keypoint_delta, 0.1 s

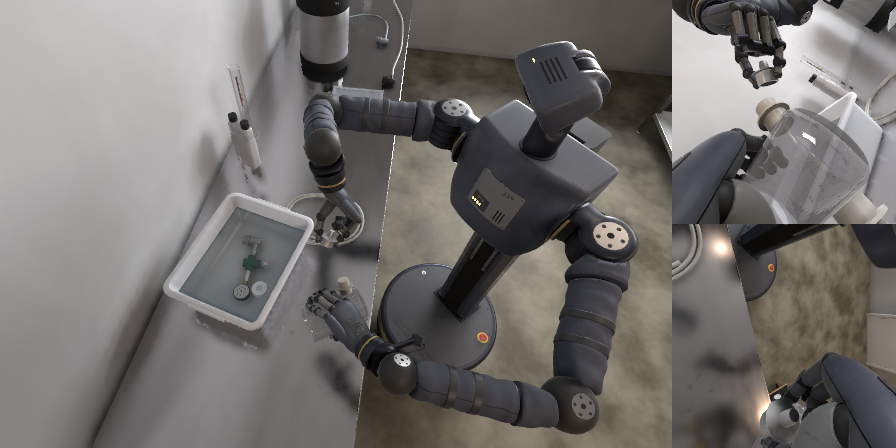R -11 738 449, -38 74 -56, 85 51 9, 17, tips 15 25 123, 15 67 125, 7 45 62, -10 43 56, -22 42 51. L -14 832 304, -57 77 29, 32 53 -79, 73, tips 16 -2 124, 21 -88 125, 4 -90 125, -12 -92 122, -28 -89 109. Camera 1945, 1 83 55, 100 -1 0

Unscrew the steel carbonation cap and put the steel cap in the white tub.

R492505493498519532474500519t501517495i503481495m500500500r500500500l501499501 L504515502498493512475495456t498465497i500518499m500509499r500503500l500501500
